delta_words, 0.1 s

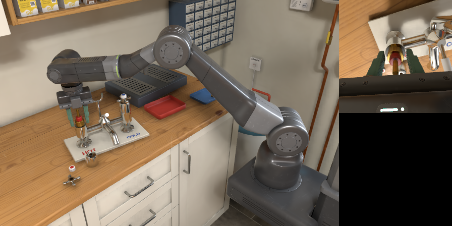R -336 591 924, 0 100 0, 93 -1 38, 43. Camera 708, -1 52 85, 100 2 0

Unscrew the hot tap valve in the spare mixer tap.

R up 1 cw 29
